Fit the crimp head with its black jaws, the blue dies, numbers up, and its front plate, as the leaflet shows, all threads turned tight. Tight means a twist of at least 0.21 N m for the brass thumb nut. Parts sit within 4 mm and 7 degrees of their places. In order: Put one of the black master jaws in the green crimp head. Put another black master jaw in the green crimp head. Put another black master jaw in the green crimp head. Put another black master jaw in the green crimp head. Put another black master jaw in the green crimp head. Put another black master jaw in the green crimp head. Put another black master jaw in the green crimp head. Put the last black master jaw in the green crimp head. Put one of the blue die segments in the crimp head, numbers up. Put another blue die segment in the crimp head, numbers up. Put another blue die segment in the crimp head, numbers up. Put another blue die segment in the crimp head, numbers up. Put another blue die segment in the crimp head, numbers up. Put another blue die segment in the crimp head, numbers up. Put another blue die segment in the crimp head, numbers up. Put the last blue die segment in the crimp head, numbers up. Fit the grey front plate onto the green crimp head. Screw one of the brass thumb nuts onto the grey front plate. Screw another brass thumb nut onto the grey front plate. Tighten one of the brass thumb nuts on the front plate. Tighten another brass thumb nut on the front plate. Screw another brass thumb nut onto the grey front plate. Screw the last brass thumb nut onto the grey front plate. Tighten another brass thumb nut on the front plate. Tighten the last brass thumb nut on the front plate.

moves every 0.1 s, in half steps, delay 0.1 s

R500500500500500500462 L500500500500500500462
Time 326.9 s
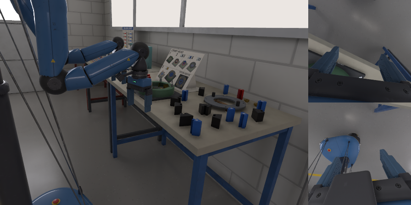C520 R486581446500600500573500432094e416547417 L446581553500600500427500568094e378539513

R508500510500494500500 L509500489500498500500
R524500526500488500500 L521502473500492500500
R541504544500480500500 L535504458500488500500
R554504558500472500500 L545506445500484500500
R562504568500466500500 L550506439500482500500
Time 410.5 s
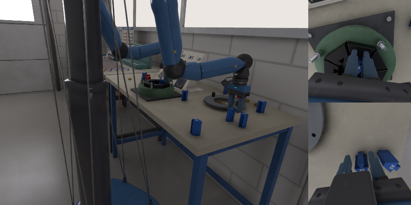C520 R601591476500600500553500415032e522539461 L521583575500600500512500401024e451531537

hold
hold
hold
hold
R488480511 L498484499
R473460525 L496468502
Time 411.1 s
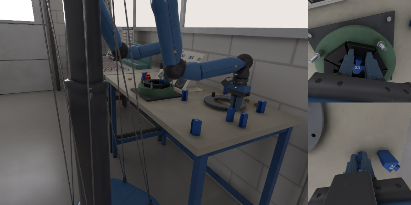C520 R600590476500600500553500415014e522539461 L521583575500600500512500401028e451531537

R462452535 L478464507500494500500
R455454543 L454468513500488500500
R451460548 L428472522500480500500
R453466549 L407478528500474500500
R455472549 L393484532499472502500
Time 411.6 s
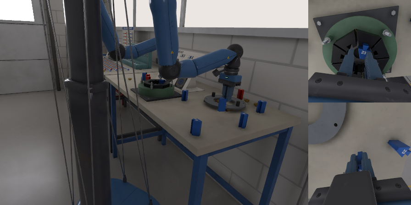C520 R589579487500600500553500415014e515540462 L509574579500600500523500403028e442535536

R457474550 L384490537499468502500
R457478550 L379494539502466501500
R455482549501500498500 L378496537503466500500
R455484549503500497500 L378500537503466500500
R456484552504500498500 L378504537503466500500
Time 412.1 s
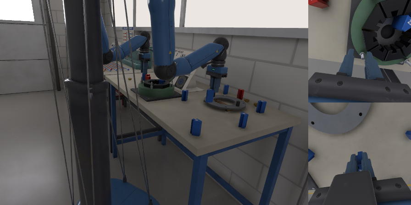C520 R577574501502600501553500415014e511541461 L477571589501600501552500415028e426539530

R456486552504500498500 L377504539502466501500
R457488550 L380504539499466502500
R460490550503500500500 L389506537499470502500
R461492551 L402508531500474503500
R460494553 L424506524500478503500
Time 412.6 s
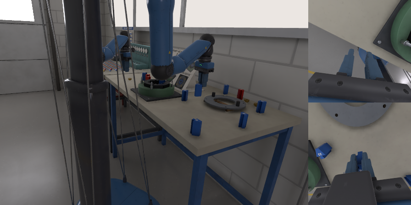C520 R565571515504600503553501415014e509541462 L445573599501600501576500434028e418540527

R458494551502500501500 L445504518499484502500
R457494550 L471502512499492502500
R457494550502498501500 L492500503
R458494548
R458494548502500501500
